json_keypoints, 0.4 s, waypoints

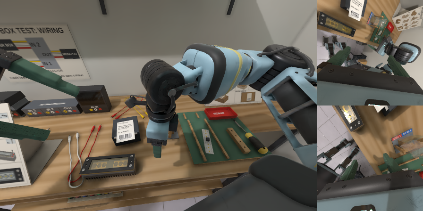R 370 -103 168, 0 1 -100, 86 -51 -1, 75. L 394 96 337, 1 -68 -73, 0 -73 68, 110. Base. Head -21 39. Camera 194 -31 471, 72 -28 -63, -36 -93 0
{"right": {"points": [370.0, -103.7, 288.0, 329.0, -78.6, 168.3, 410.6, -127.1, 167.7]}, "left": {"points": [393.2, 178.4, 425.1, 394.3, 49.0, 381.9, 393.7, 143.9, 293.1]}, "base": [0.0, 0.0, 0.000], "head": [-0.368, 0.684]}

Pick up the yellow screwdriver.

{"right": {"points": [369.6, -103.5, 288.2, 328.6, -78.5, 168.4, 410.2, -127.0, 167.9]}, "left": {"points": [392.6, 178.5, 425.2, 393.9, 49.1, 382.0, 393.3, 144.0, 293.2]}, "base": [-28.6, -40.6, -0.208]}
